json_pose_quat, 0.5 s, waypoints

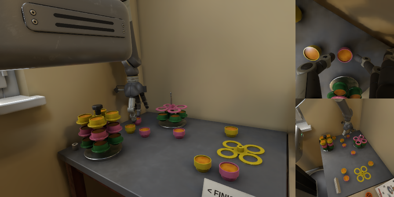R 577 313 49, 0 0 -100, 91 42 0, 56, tips 0 -41 176, 30 118 163, 0 39 178, -30 125 157. Camera -59 -277 324, 76 61 -22, 61 -79 -8
{"arm": {"position": [0.577, 0.313, 0.049], "rotation": [0.002, -0.537, -0.844, 0.000], "gripper": 0.056, "thumb": [0.000, -0.041, 0.176], "index": [0.030, 0.118, 0.163], "middle": [0.000, 0.039, 0.178], "ring": [-0.030, 0.125, 0.157]}}

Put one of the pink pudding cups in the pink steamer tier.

{"arm": {"position": [0.576, 0.313, 0.039], "rotation": [0.001, -0.537, -0.844, -0.001], "thumb": [0.000, -0.041, 0.175], "index": [0.030, 0.121, 0.160], "middle": [0.000, 0.039, 0.177]}}
